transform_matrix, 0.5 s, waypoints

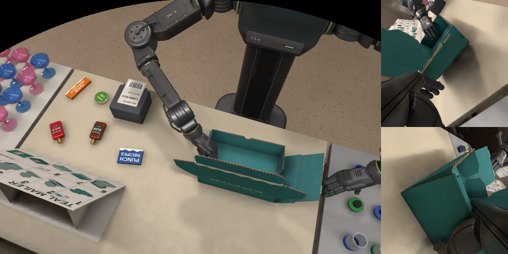R 531 -101 19, 42 6 -90, -6 100 4, 4, tips 12 29 104, 19 45 106, 4 46 104, -11 46 102, -23 45 91. L 519 313 97, 25 8 -97, -19 98 3, 81, tips 13 10 103, 18 -90 104, 3 -90 105, -11 -90 102, -24 -87 86. Base. Camera 903 -6 942, -45 -18 -87, -34 94 -2
right matrix: -0.905 -0.061 0.422 0.531 -0.038 0.997 0.063 -0.101 -0.424 0.042 -0.905 0.019; gripper: 0.004; thumb: 0.012 0.029 0.104; index: 0.019 0.045 0.106; middle: 0.004 0.046 0.104; ring: -0.011 0.046 0.102; little: -0.023 0.045 0.091
left matrix: -0.949 -0.195 0.247 0.519 -0.181 0.981 0.076 0.313 -0.257 0.027 -0.966 0.097; gripper: 0.081; thumb: 0.013 0.010 0.103; index: 0.018 -0.090 0.104; middle: 0.003 -0.090 0.105; ring: -0.011 -0.090 0.102; little: -0.024 -0.087 0.086
base: 0.000 0.000 0.000

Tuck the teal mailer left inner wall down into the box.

right matrix: -0.904 -0.063 0.424 0.531 -0.039 0.997 0.066 -0.102 -0.427 0.044 -0.903 0.015; gripper: 0.000; thumb: 0.016 0.058 0.090; index: 0.016 0.027 0.097; middle: 0.004 0.041 0.101; ring: -0.010 0.043 0.101; little: -0.022 0.044 0.091
left matrix: -0.954 -0.127 0.270 0.517 -0.145 0.988 -0.047 0.271 -0.261 -0.084 -0.962 0.091; gripper: 0.066; thumb: 0.012 0.000 0.104; index: 0.018 -0.079 0.105; middle: 0.003 -0.077 0.105; ring: -0.011 -0.078 0.102; little: -0.023 -0.079 0.090
